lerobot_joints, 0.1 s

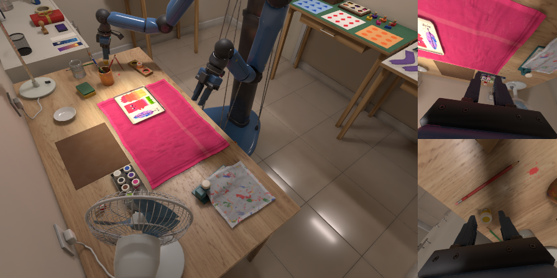R joints 38 30 74 1 -94 -3, 532 -562 813, 14 -9 -99, 57 82 0, 49. L joints 1 5 135 0 -105 -1, 510 219 969, 57 0 -82, 0 100 0, 30. Torso joints 624. Base. Camera 1043 797 1656, -47 -44 -76, -73 69 5
{"right_j1.pos": 37.7, "right_j2.pos": 30.2, "right_j3.pos": 73.6, "right_j4.pos": 0.6, "right_j5.pos": -94.1, "right_j6.pos": -2.6, "right_grip.pos": 52, "left_j1.pos": 0.6, "left_j2.pos": 5.3, "left_j3.pos": 135.1, "left_j4.pos": 0.2, "left_j5.pos": -105.3, "left_j6.pos": -0.5, "left_grip.pos": 32, "t1.pos": 624.3, "forward.pos": 0.0, "left.pos": 0.0, "turn_left.pos": 0.0}

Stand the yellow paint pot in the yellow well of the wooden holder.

{"right_j1.pos": 37.9, "right_j2.pos": 32.5, "right_j3.pos": 69.1, "right_j4.pos": 0.5, "right_j5.pos": -91.9, "right_j6.pos": -1.9, "right_grip.pos": 52, "left_j1.pos": 0.7, "left_j2.pos": 5.3, "left_j3.pos": 135.1, "left_j4.pos": 0.3, "left_j5.pos": -105.3, "left_j6.pos": -0.6, "left_grip.pos": 32, "t1.pos": 624.3, "forward.pos": 0.0, "left.pos": 0.0, "turn_left.pos": 0.0}
